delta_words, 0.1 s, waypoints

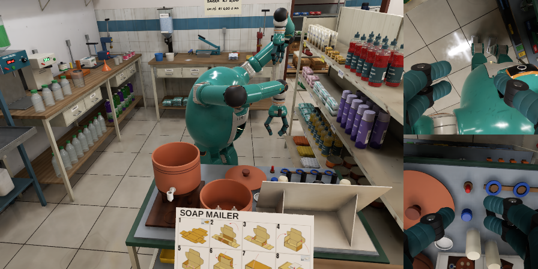R 355 646 1208, -2 99 -11, 100 2 -1, 29, tips 0 -25 146, 12 21 147, -12 21 147. L 409 355 1521, 0 100 0, -60 0 -80, 43, tips 0 33 145, 12 -28 146, -12 -28 146. Base. Camera 1666, -2 47 88, 100 4 0

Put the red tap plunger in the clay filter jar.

R down 30 near 10 tipnear 1 cw 7 tipright 1 close 11t500503499i500498499m500498499 L left 1 tipaway 0 open 1t500499501i500498501m500498501 B500500500
